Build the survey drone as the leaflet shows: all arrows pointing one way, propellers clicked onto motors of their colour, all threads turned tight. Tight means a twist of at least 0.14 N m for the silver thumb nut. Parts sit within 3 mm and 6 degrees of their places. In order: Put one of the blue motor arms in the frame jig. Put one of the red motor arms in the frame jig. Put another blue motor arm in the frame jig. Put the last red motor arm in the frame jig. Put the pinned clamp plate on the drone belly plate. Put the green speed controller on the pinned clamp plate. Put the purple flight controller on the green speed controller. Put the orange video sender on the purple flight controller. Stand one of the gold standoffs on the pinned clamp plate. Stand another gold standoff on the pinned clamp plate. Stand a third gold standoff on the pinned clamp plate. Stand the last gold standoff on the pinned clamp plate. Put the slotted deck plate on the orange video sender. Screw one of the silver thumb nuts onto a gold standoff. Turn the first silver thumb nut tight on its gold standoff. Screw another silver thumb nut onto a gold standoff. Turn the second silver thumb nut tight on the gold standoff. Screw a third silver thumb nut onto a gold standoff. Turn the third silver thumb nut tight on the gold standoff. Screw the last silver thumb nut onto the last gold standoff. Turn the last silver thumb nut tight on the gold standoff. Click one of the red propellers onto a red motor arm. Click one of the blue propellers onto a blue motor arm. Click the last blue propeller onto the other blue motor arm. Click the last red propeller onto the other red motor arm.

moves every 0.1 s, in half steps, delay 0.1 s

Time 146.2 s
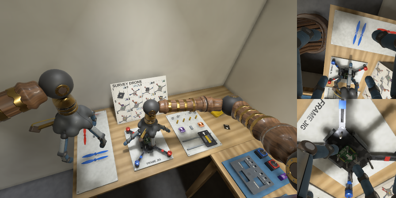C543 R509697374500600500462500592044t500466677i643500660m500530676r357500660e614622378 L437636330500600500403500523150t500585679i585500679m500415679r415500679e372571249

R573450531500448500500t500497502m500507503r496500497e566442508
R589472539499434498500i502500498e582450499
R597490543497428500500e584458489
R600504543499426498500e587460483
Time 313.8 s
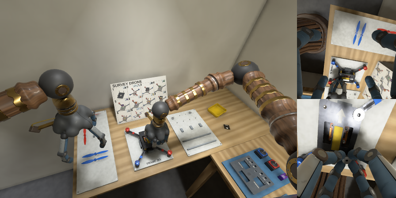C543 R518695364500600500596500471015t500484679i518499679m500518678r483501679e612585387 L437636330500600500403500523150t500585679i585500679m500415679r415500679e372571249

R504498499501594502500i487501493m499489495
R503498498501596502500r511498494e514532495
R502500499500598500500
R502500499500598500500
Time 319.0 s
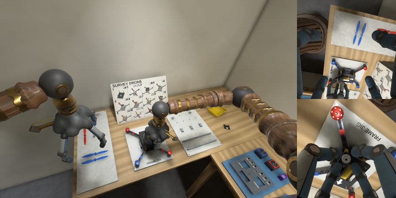C543 R518694364501600500405501470037t500472678i528500679m500528679r472500679e620610381 L437636330500600500403500523150t500585679i585500679m500415679r415500679e372571249

R502498499500404500500
R503498498500402500500e490458513
R504500499500402500500
R503498500498404501500e490458510
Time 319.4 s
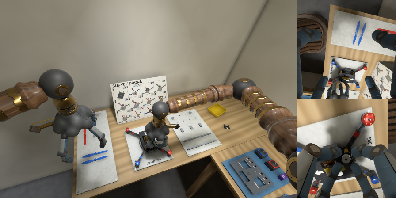C543 R518694364500600500451500413037t500472678i528500679m500528679r472500679e618601384 L437636330500600500403500523150t500585679i585500679m500415679r415500679e372571249

R502498499498404501500
R502498499501404502500
R503500498500404500500
R503498500500402500500e485464506
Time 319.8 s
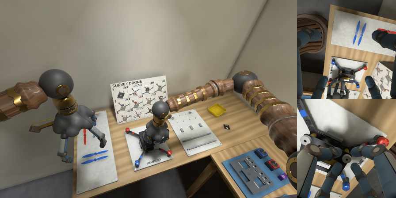C543 R518694364500600500523500403037t500472678i528500679m500528679r472500679e615592386 L437636330500600500403500523150t500585679i585500679m500415679r415500679e372571249

R502498499500402500500
R503500498500404500500
R503500498498404501500e488470504
R504500499498404501500
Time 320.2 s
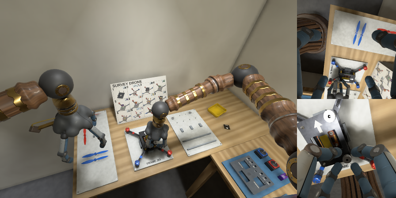C543 R518695364501600500583500444037t500472678i528500679m500528679r472500679e612585387 L437636330500600500403500523150t500585679i585500679m500415679r415500679e372571249

R503498500500430500500
R502498499501470502500
hold
R504500499500500500500
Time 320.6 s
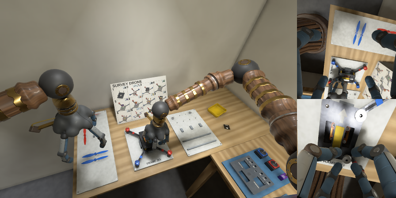C543 R518694364500600500598500483037t500472678i528500679m500528679r472500679e611582387 L437636330500600500403500523150t500585679i585500679m500415679r415500679e372571249

hold
Rm500499500r501500500
R502498499500498500500t500504500i496500500m500495500r506500500
R502498499500492500500
R502500499t500504500i495500500m500495499r506500499
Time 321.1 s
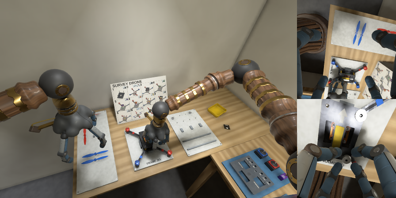C543 R518695364500600500599500484033t500474679i527500679m500526679r474500679e611582387 L437636330500600500403500523150t500585679i585500679m500415679r415500679e372571249

Rt500504500i495500500m500494500r506500499
R502500499500502500500t500504500i495500500m500495500r506500500
Rt500504500i495500500m500495500
R503498498500502500500t500504500i495500500m500494500r505500500
